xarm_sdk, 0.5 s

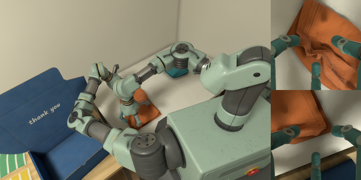R 357 204 69, 2 -5 -100, -75 66 -4, 60, tips 0 -38 147, 33 19 147, -33 19 147. L 604 194 71, 15 -46 -87, -24 -88 42, 60, tips 0 38 147, 33 -19 147, -33 -19 147. Base. Camera -149 265 785, 70 -13 -71, -30 -95 -11
right.set_servo_cartesian([356.6, 203.9, 69.5, -177.6, -1.4, -131.7])
right.set_gripper_position(357)
right.move_thumb(0.0, -38.1, 146.8)
right.move_index(32.6, 19.0, 146.9)
right.move_middle(-32.6, 18.9, 146.8)
left.set_servo_cartesian([603.8, 193.7, 70.9, 154.2, -14.1, -8.5])
left.set_gripper_position(359)
left.move_thumb(0.0, 38.1, 147.0)
left.move_index(32.9, -19.3, 147.1)
left.move_middle(-32.8, -18.6, 146.9)
base.move(0.0, 0.0, 0.0)

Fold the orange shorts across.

right.set_servo_cartesian([342.0, 192.7, 113.6, -178.5, -1.0, -131.7])
right.move_thumb(0.0, -38.4, 146.8)
right.move_index(32.5, 18.8, 146.8)
right.move_middle(-32.5, 19.4, 146.7)
left.set_servo_cartesian([596.8, 223.3, 91.8, 158.9, -11.7, -9.5])
left.set_gripper_position(360)
left.move_thumb(0.0, 38.2, 147.0)
left.move_index(33.0, -19.4, 147.1)
left.move_middle(-33.1, -18.6, 146.9)
